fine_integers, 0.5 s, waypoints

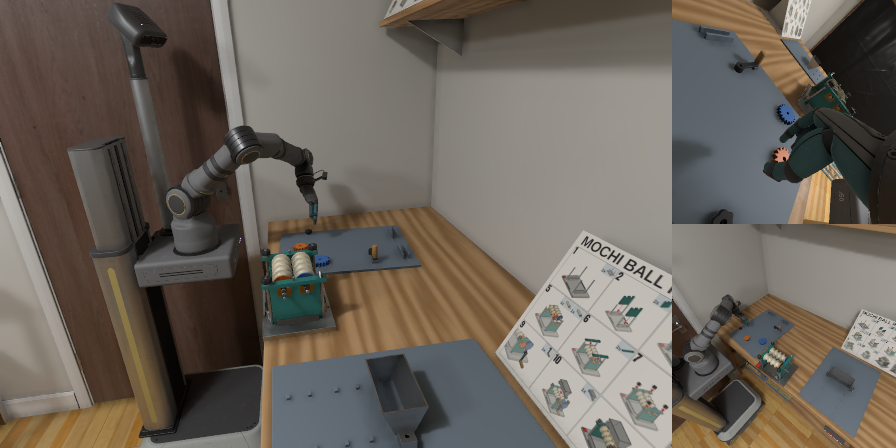R 441 70 915, -1 -1 -100, 8 -100 1, 21, tips 13 16 104, 12 63 105, 6 37 62. Base. Camera 379 -1203 1391, 10 93 -37, 99 -13 -5
44150,6988,91539,31332,1206,-156,2129,1262,1598,10407,1250,6317,10543,566,3656,6194,0,0,0

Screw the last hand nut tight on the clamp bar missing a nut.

42329,14478,86945,31172,3838,-10,2105,1276,1587,10405,1251,6322,10541,565,3657,6205,-3,2,2
